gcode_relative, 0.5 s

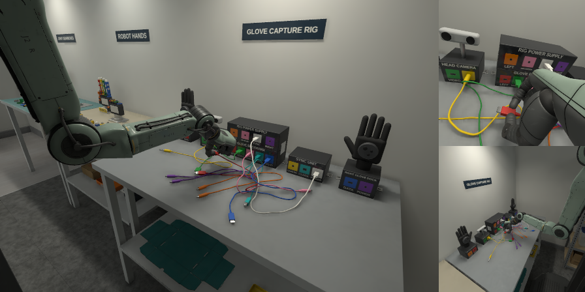R 609 -60 60, 17 35 -92, 93 -37 3, 4, tips 22 37 130, 24 67 133, 8 54 76, -13 52 68. Base. Camera -70 -559 467, 74 53 -40, 59 -81 1

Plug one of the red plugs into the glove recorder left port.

G91 G1 X17.3 Y2.9 Z-1.4 A0.0 B-0.5 C-22.2 S0.0
